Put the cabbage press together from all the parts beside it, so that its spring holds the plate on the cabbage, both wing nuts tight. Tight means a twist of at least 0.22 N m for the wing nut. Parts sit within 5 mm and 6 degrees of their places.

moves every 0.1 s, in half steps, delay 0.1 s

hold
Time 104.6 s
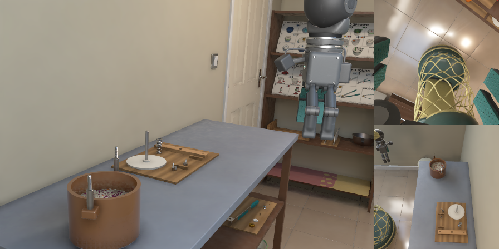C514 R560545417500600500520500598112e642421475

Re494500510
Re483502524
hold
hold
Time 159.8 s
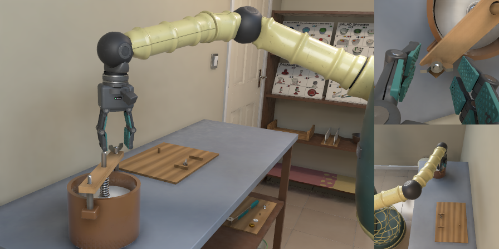C514 R456572473500600500417501444052e544496552

R500500500500396500500
R498500501500396500500e494528512
R500500500500396500500
R502502499500396500500e492534511
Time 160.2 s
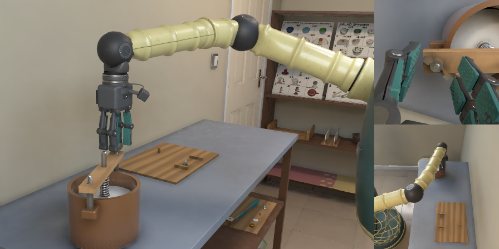C514 R456572473500600500483500401052e543502555

R502500499500410500500e490542511
R500502500499448498500
hold
hold
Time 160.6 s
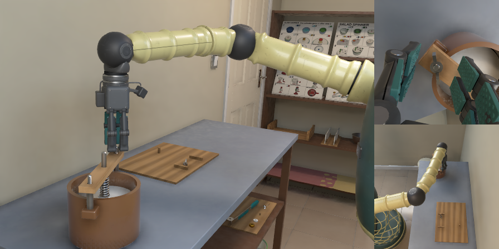C514 R456572473501600500535500406052e542508556

hold
hold
R500500500500506500460
R502500499501514502460
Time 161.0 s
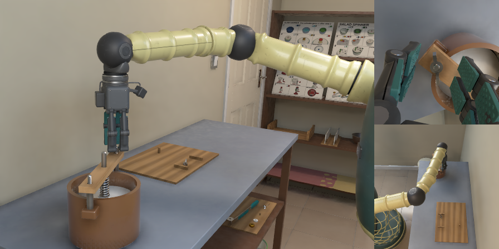C514 R456572473501600500534500406051e542508556

R502498499501524502464
R500498500500538500500
R499500498500558500500e500492496
R499500498500576500500
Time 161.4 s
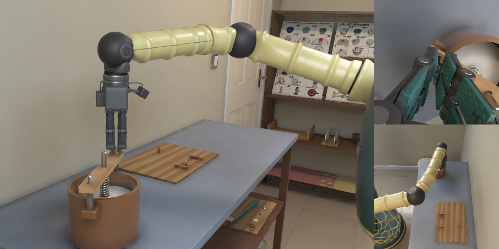C514 R456572473500600500511500401010e543505556

R500500500500590500500e504482494
R500500500500598500500
R500500500500602500500e505478491
R502500499500602500500
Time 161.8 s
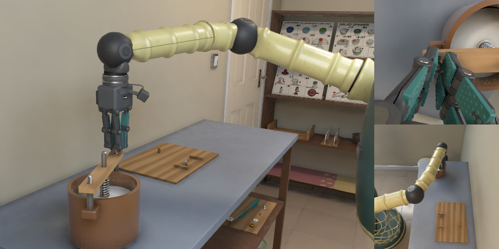C514 R456572473500600500444500417010e544501554

R502500499500602500500e504476489
R501500497502602499500
R500500500502602499500e504474485
R500500500501602502500
